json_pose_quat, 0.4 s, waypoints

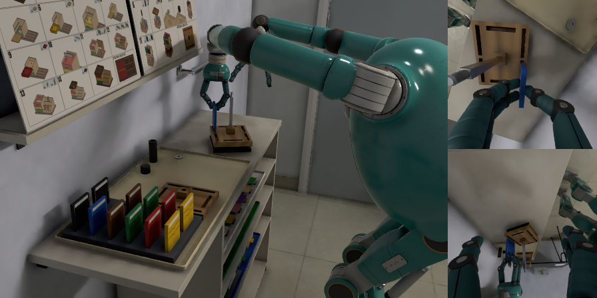R 619 -221 173, -14 55 -82, -97 -23 1, 126, tips 0 -75 146, 12 74 147, -12 74 147. L 628 23 137, 3 1 -100, 78 63 3, 3, tips 0 10 145, 12 -10 147, -12 -10 146. Base. Camera -140 1273 611, 46 -79 -40, -86 -51 3
{"right": {"position": [0.619, -0.221, 0.173], "rotation": [0.181, -0.749, 0.593, 0.235], "gripper": 0.126, "thumb": [0.000, -0.075, 0.146], "index": [0.012, 0.074, 0.147], "middle": [-0.012, 0.074, 0.147]}, "left": {"position": [0.628, 0.023, 0.137], "rotation": [0.009, 0.431, 0.902, 0.012], "gripper": 0.003, "thumb": [0.000, 0.010, 0.145], "index": [0.012, -0.010, 0.147], "middle": [-0.012, -0.010, 0.146]}, "base": [0.000, 0.000, 0.000]}

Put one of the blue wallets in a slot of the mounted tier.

{"right": {"position": [0.620, -0.221, 0.173], "rotation": [0.181, -0.749, 0.593, 0.234]}, "left": {"position": [0.628, 0.022, 0.127], "rotation": [-0.008, 0.427, 0.904, 0.017], "gripper": 0.000, "thumb": [0.000, -0.004, 0.138], "index": [0.012, 0.004, 0.140], "middle": [-0.012, 0.002, 0.141]}}
